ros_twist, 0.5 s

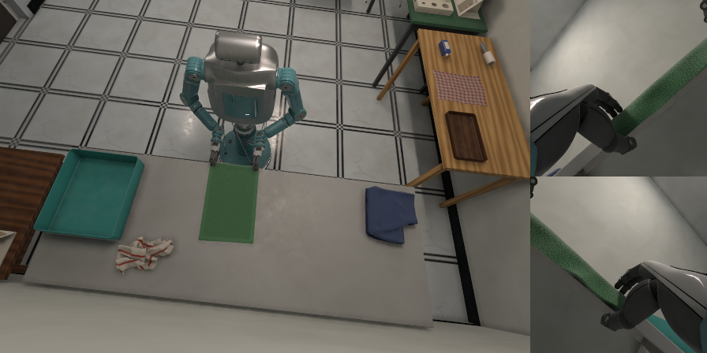R 419 -132 789, 86 -1 -51, 51 0 86, 53, tips 15 13 125, 21 81 126, 4 79 125. L 420 120 789, 86 0 -51, -51 0 -86, 53, tips 15 -12 125, 21 -81 125, 4 -79 125. Base. Camera 1060 156 2195, -39 2 -92, -9 99 6

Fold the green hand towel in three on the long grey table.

right_twist: {linear: {x: -0.002, y: 0.001, z: 0.009}, angular: {x: 0.00, y: 0.00, z: 0.00}}
right_gripper: {position: 0.037}
right_thumb: {thumb_x: 0.000, thumb_y: 0.012, thumb_z: 0.000}
right_index: {index_x: 0.000, index_y: -0.016, index_z: 0.000}
right_middle: {middle_x: 0.000, middle_y: -0.013, middle_z: 0.000}
left_twist: {linear: {x: -0.001, y: 0.000, z: 0.008}, angular: {x: 0.00, y: 0.00, z: 0.00}}
left_gripper: {position: 0.037}
left_thumb: {thumb_x: 0.000, thumb_y: -0.014, thumb_z: 0.000}
left_index: {index_x: 0.000, index_y: 0.014, index_z: 0.000}
left_middle: {middle_x: 0.000, middle_y: 0.013, middle_z: 0.000}
cmd_vel: {linear: {x: 0.000, y: 0.000}, angular: {z: 0.000}}
